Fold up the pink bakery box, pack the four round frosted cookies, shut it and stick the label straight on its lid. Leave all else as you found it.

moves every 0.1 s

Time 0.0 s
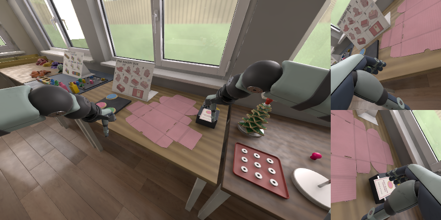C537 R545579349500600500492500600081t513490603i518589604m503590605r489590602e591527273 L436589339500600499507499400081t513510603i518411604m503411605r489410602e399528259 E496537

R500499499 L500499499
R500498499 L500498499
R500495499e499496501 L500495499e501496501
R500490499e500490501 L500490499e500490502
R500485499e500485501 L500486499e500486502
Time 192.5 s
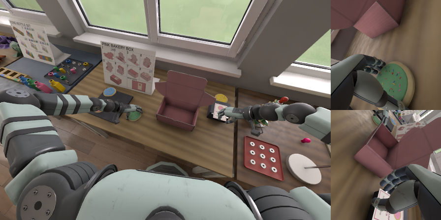C558 R575634318498600502418497557026t512520605i518558605m503559605r489559602e621556247 L445665343503600501413503451081t512515602i518410603m503410604r489409602e390565295 E507558

hold
Lt501495502
Lt501494502
L499502499499500502500
L499500499500500503500r500501500
Lt500498501i500503501r500503500
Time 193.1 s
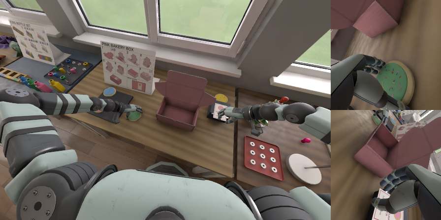C558 R575634318498600502418497557026t512520605i518558605m503559605r489559602e621556247 L444665343501600501413502451081t513513602i518409603m504409604r489410602e391564295 E507558

Lt499495502i500502501r500504500
Lt499491502i500504501m499503500
Lt500488503i500505501
Li500506502m499504501r500501500
Lm500504501r500502501
hold
Lt500491503i500505502m500503501r500503501
Lt500493502i500503501m500502501r500501500
Lm500503501
L499501498t499490503i500505502m500504501
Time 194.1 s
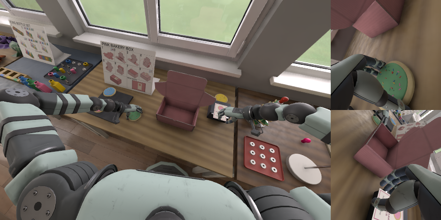C558 R575634318498600502418497557026t512520605i518558605m503559605r489559602e621556247 L444664342501600501413502451081t513512603i518411604m504409605r489414602e391564295 E507558

Lt499489503r500502500
hold
L499500498t500489503
L499499498
L499498499
L499496499
L500493499
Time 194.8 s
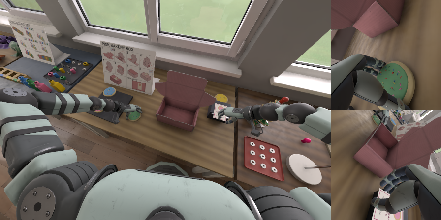C558 R575634318498600502418497557026t512520605i518558605m503559605r489559602e622556246 L444664342501600500413501451081t513511603i518410604m504409605r489414602e390564294 E507558

L501491499
L500493499
hold
hold
hold
L500493500
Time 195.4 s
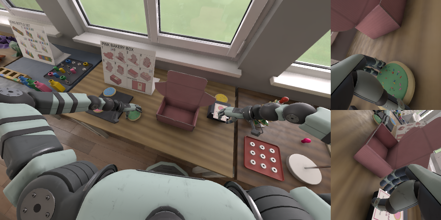C558 R575634318498600502418497557026t512520605i518558605m503559605r489559602e622556246 L444662342501600501413501451081t513511603i518410604m504409605r489414602e390562293 E507558

L500487500
L500480499
L500474499
L501466500
L504462500
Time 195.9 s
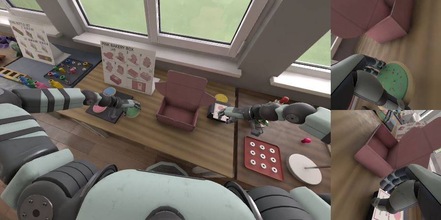C558 R575634318498600502418497557026t512520605i518558605m503559605r489559602e622556246 L444650342501600501413501451081t513511603i518410604m504409605r489414602e388556289 E507558

L514465500
L524472499
L533482499t499491502r501503501e515490513
L538491499e520493519
L540496499e524494522
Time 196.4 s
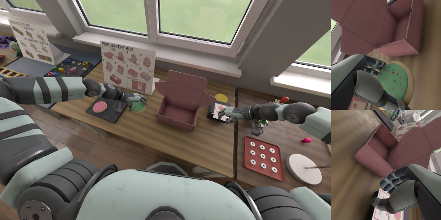C558 R575634318498600502418497557026t512520605i518558605m503559605r489559602e622556247 L458637343501600501413501451081t512512603i518411604m504410605r489414602e393548292 E507558

L540498498e527495523
L540499498500500500500t500493502i499503501m500502500r500501500e529496523
L540499498t500495502i499502501m500501500e530497522
L539499499t500496501i499501500e531498520
L539499499t500496501e532499519
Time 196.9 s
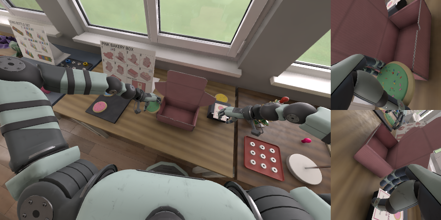C558 R574634318498600502418497557026t512520605i518558605m503559605r489559602e621556246 L480637342500600500413500451081t513513602i517411604m504409605r489414602e408546304 E507558

L539499499t500492502i500502500m500502500e533499517
L539499498t500489503i500503501m500503500r500502500e535501516
L539501498t500492502i500501500m500501500r500501500e535502514
L537503499t500494502i501500500e534504513
L525508499t500495501i500499499e525508510
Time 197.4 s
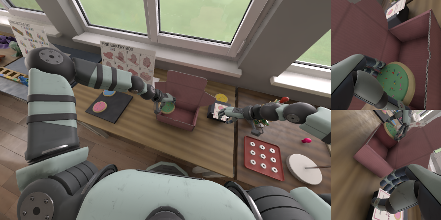C558 R574634318497600502418497557026t512520605i518558605m503559605r489559602e621556246 L502638342501600500413501451081t513513602i517412604m504410605r489414602e426546312 E507558

L512512499t500496501e514511507
L503514500t500497501m500499500
L499515500
L498520499i500499499
L499526499t500492502i500501500m500502500
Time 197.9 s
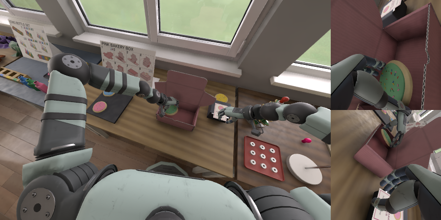C558 R574634318498600502418497557026t512520605i518558605m503559605r489559602e621556246 L505647342501600500413501451081t513513602i517412604m504409605r489415602e431552315 E507558

L499529500t500488503i500504501m500504500r500498500
L499529500t500499501i501499500m500503501r500497500
L499524499
L499513499
hold
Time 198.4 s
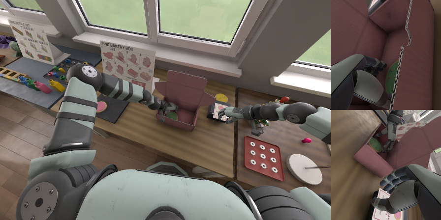C558 R574634318497600502418497558026t512520605i518558605m503559605r489559602e621556246 L505660342501600500413501451081t513508604i518414605m504412605r489412602e433561317 E507558

hold
L501498494500506500500
L502496489499511500500t500503499i500497499m500497499r500497500
L503496487499513499500t500505498i500495498m500495498r500495498
L502496488499512499500
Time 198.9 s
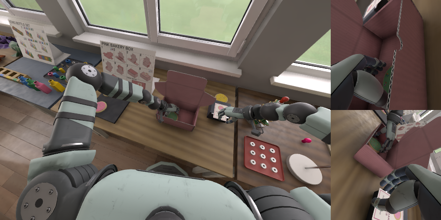C558 R574634318497600502418497557026t512520605i518558605m503559605r489559602e621556246 L507659339501600499407501463081t513511603i518410604m504410605r489410602e433560317 E507558

L501497493499508500500
L500500497500503500500
L499507499
L499512499
L499512500
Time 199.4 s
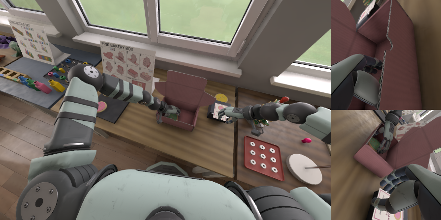C558 R574634318497600502418497557026t512520605i518558605m503559605r489559602e621556246 L507661337501600499405501469081t513514602i518409604m504407604r489407600e434562318 E507558

L499509500
hold
L499499498
Lt500497501i500503501m500501501
Lt500496502i500502501m500502501r500503502
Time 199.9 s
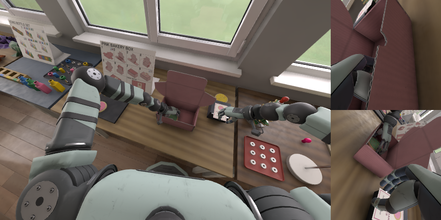C558 R574634318497600502418497557026t512520605i518558605m503559605r489559602e621556246 L507663337502600499405501469081t513514602i518410604m504407604r489407600e435564318 E507558

Lt500495502i500504501m500501500r500506502
Lt500490503i500505502m500502500r500506502
Lt500489503i500506502
Li499506502m500502500r500503500
Li499507502r500502500
hold
Lr501502501
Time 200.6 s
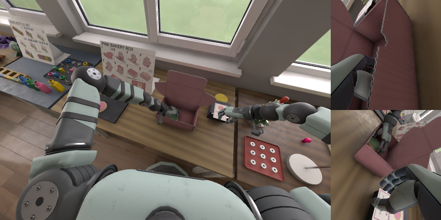C558 R574634318497600502418497557026t512520605i518558605m503559605r489559602e621556246 L507663337501600499405501469081t513512603i518412604m504410604r489413602e435563318 E507558

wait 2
L499500502500499500500
L498500504500498500500
L497499507500496500500
L495499509500494500500
L495499510500494499500
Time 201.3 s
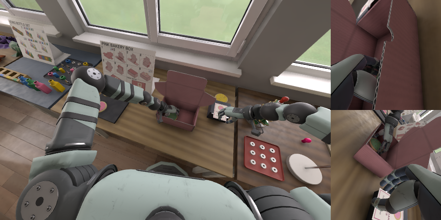C558 R574634318497600502418497557026t512520605i518558605m503559605r489559602e621556246 L506663340501600498407500464081t513511603i518411604m504410604r489413602e434563318 E507558

L496499508500495499500t499493502i500505502r500501500
L498499504t500498500i500502500r500501500
L499499501501499500500t500501500i500500499m500499500r500499500
hold
Li500498499m500498499r500498500
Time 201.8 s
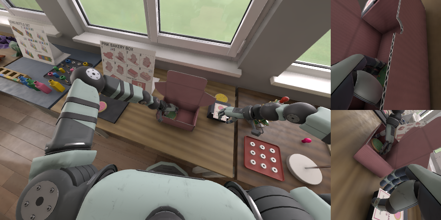C558 R574634318497600502418497557026t512520605i518558605m503559605r489559602e621556246 L505663342502600499409501459081t513514602i518412605m504409604r489412602e434564318 E507558

Lt500500499i500496498
Lt500503498i500494497m500496498r500497499
Lt500507495i500488493m500493496r500492496
Lt500506496i500487492m500494497r500491495
Lt500503498i500490494r500493496
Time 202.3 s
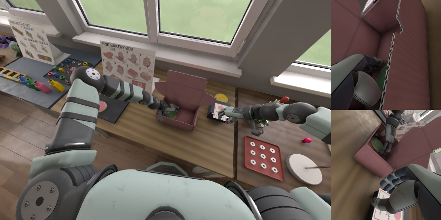C558 R574634318497600502418497557026t512520605i518558605m503559605r489559602e621556246 L505663342502600499409501459081t513520598i518403601m504402600r489404598e434564318 E507558

Li500495497m500499500r500496498
hold
hold
hold
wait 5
L498477499
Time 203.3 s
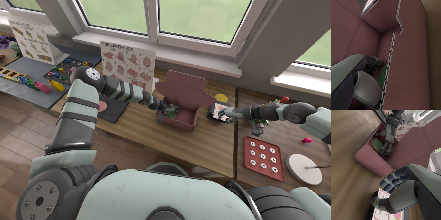C558 R574634318497600502418497557026t512520605i518558605m503559605r489559602e621556246 L505662342501600499409501459081t513520598i518402600m504402600r489401597e434564318 E507558

L498454499t500499501i500506503m500501501r500502501e489469493
L498444499t500496503i500509504m500505503r500505503e487464490
L495448498i500507503r500505503
L481458501500498500500t500496502m500505503r500505503
L465471504499497500500t500495502m500505502r500505503
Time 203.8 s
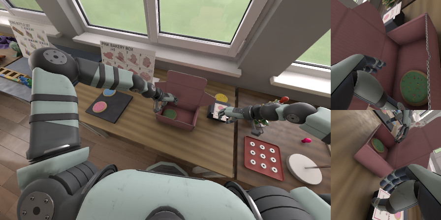C558 R574634318497600502418497557026t512520605i518558605m503559605r489559602e621556246 L499637343501600499409501458081t513516601i518411604m504407604r489407601e425546312 E507558

L453486505499496500500t500495502m499500500
L447496505500496500500t500492503i500503501m500500499r500502501
L446500505500496500500t500498501i500501500m500502501
L447501506500495500500t500499500m500501500e462507480
L447501505500495500500t500501500i500498500m500502502
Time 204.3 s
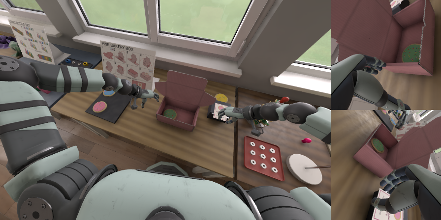C558 R574634318497600502418497557026t512520605i518558605m503559605r489559602e621556246 L472635346502600499413501450081t513510603i518412604m503409604r489410602e405544301 E507558

L446501506500496500500i500499500m500501501
L446501506500496500500
L447501506500495500500
L447501506500495500500
L447501506500496500500
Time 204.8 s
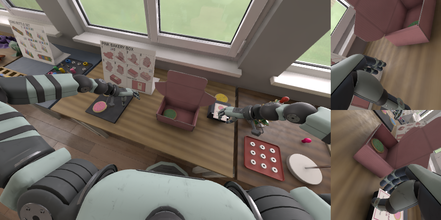C558 R575633318498600502418497557026t512520605i518558605m503559605r489559602e622556246 L443635350502600499418501443081t513511603i518411604m503410605r489410602e390548288 E507558

L447501506500496500500
L447500506500495500500e485510483
L447500506500495501500e488510486
L447501505500495501500
L447501505500495500500
